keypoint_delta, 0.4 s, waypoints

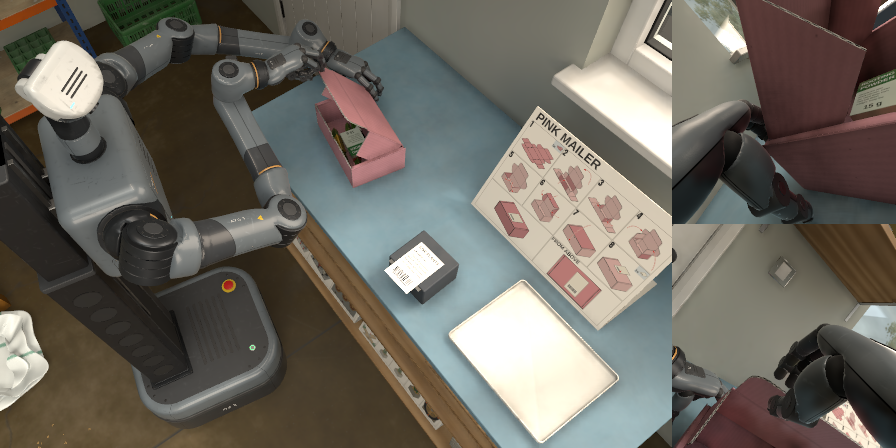R -127 1028 1044, 59 76 26, 70 -64 31, 20, tips 17 29 124, 25 65 125, 6 65 125, -13 40 67. L -12 1235 1151, 37 91 -20, -80 43 42, 80, tips 17 2 124, 28 -95 124, 6 -95 124, -13 -40 66. Base. Camera 1288, -6 86 51, 100 7 0

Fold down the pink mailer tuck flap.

R509514505511490504490510494t500508500i500492500m500490500r500500500 L493501499504497497497501501t500499500i500500500m500500500r500499499 B500500500
